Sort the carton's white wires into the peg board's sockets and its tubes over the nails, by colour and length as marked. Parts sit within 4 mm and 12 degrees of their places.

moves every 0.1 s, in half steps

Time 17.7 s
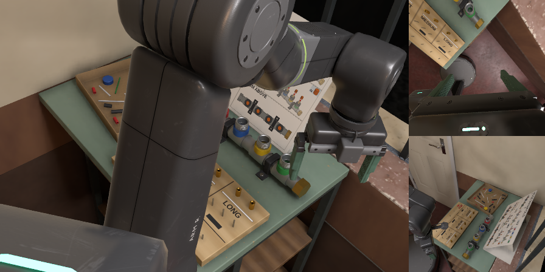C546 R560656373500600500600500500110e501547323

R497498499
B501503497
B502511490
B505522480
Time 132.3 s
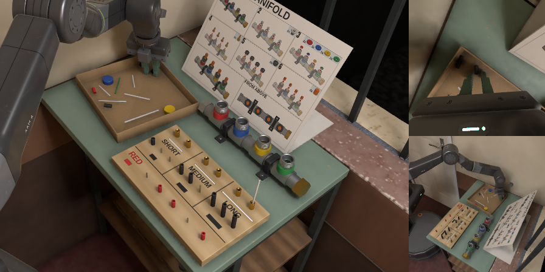C546 R474715513504599516596500473019e437616428

hold
R501496497
R501492497
R501484497502500499500
R500472500510500498500
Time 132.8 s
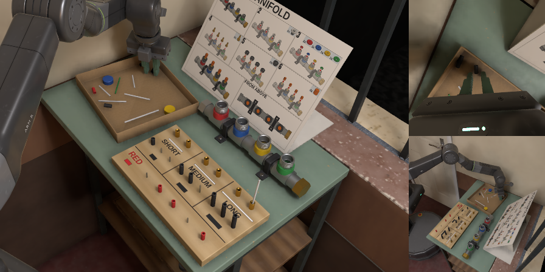C546 R474714513505599516596500473019e437614428

R499460503518500495500
R500460506527500492500
R500470511531500490500
R501488508527500492500
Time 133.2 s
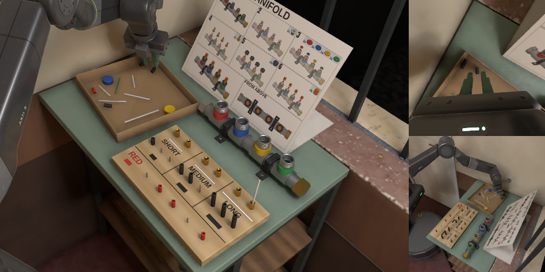C546 R474707515510594534596500473019e436603423

R501504504519500495500
R500506500510500498500
R499500498
hold
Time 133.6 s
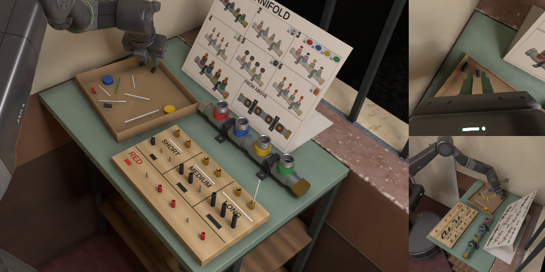C546 R474707516512590542596500473019e436601422

hold
R504512499500504500500
R507526502500508500500
R504528500
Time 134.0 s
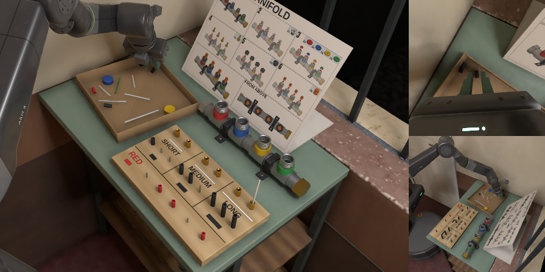C546 R475711516513590542595500470019e436603423

R500522500500502500500
R499514498
R501508497
hold
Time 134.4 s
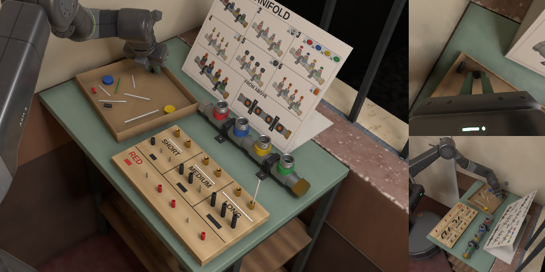C546 R475714516513590542595500469019e436606425

hold
R499498498500500500481
hold
hold
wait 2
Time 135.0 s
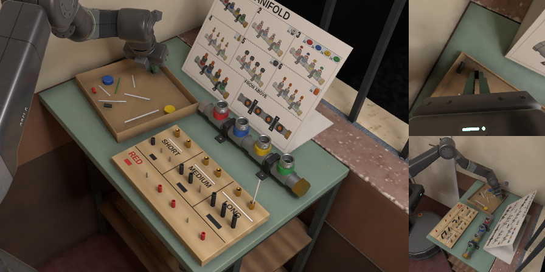C546 R475714516513590541595500469009e436606425

hold
hold
R500490496496498500500
R501482491490496497500
R502474484483492496500
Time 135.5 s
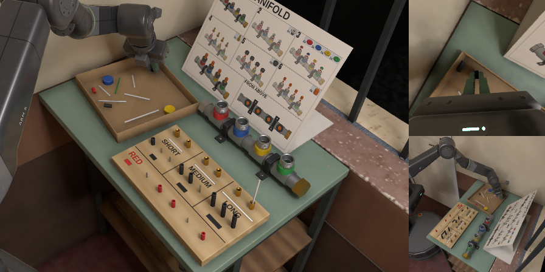C546 R475712515514592537596497472009e436605424

R505472474474486495500
R507472463470484494500
R508472454468486495500
R510472443466486494500
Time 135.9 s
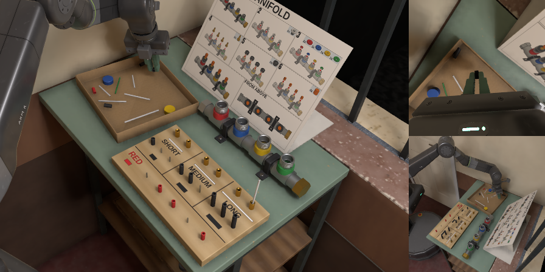C546 R476706507514598517598488485009e436603423

R512474436466484494500
R513478427467484493500
R514478420467484493500
R515478415466484494500
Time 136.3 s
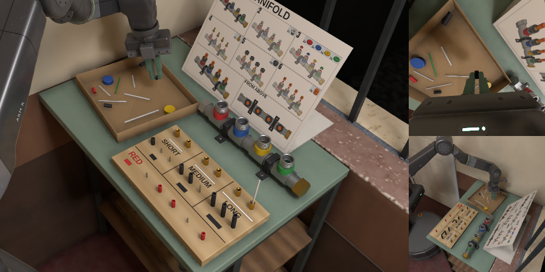C546 R479702493518598497598482499009e436598421

R515482411466486494500
R516484408467486493500
R518486406467484493500
R518488406466484494500
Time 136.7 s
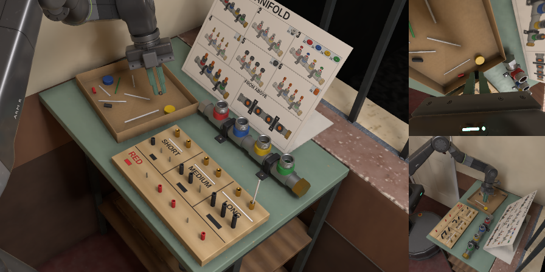C546 R483698470525593473596479518009e436593418

R516490406466484494500
R516492408467486493500
R516494408467486493500
R516498413466484494500
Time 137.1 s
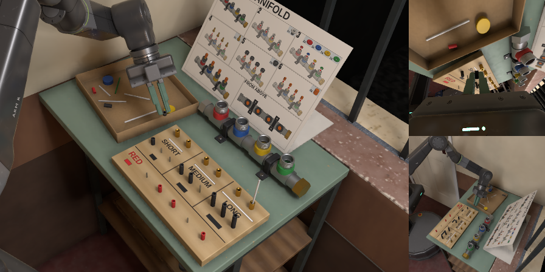C546 R487697450534582454592481534009e436589415

R514498418466484494500
R512500425467484493500
R512502431467484493500
R510506441467484493500
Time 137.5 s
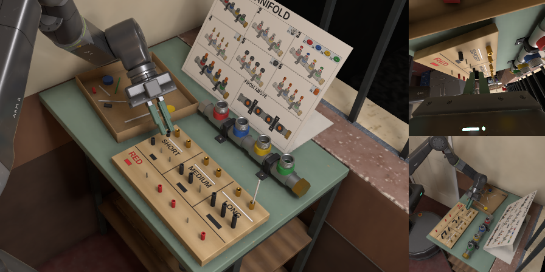C546 R490697435544566440586488549009e437590415

R508508448467486493500
R505512457467486493500
R506512470470484494500
R504512481475488497500
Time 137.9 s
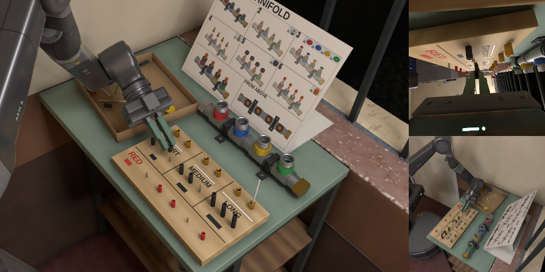C546 R491700427554549432579497561009e436596419

R500510489481492496500
hold
R499500498497498499500
R501500497
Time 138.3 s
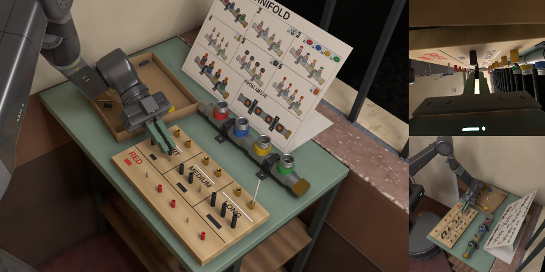C546 R491701426557543430578500563009e436600422

hold
hold
R499504498
R497510499
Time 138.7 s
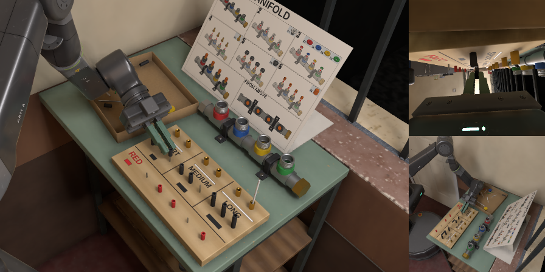C546 R491702426557543430578500563009e436600422

R498512501
R500512500
R501514497
R501516497
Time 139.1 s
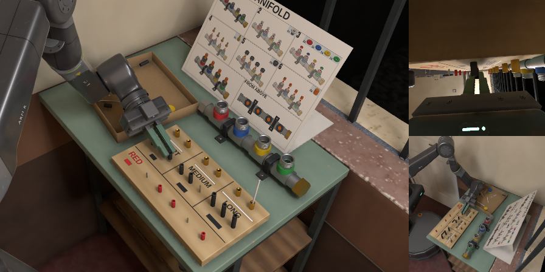C546 R491705426557543430578500563009e436603423

R499514498
R499510498500500500510
R499504498
hold
